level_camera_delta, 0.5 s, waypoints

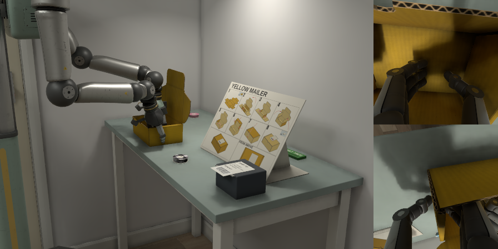R -109 494 1585, 23 93 29, -40 -18 90, 11, tips 0 -14 143, 23 15 145, 0 15 145, -23 15 145. L -143 505 1738, 0 100 0, -42 0 91, 34, tips 0 26 145, 23 -25 147, 0 -25 147, -23 -26 147. Base. Camera 526, 0 27 96, 100 0 0

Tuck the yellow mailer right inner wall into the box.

R501498499500500500489t500524488i500489497m500485495r500482494 L497509501500500501510t500508501i500500501m500496501r500498501 B500500500
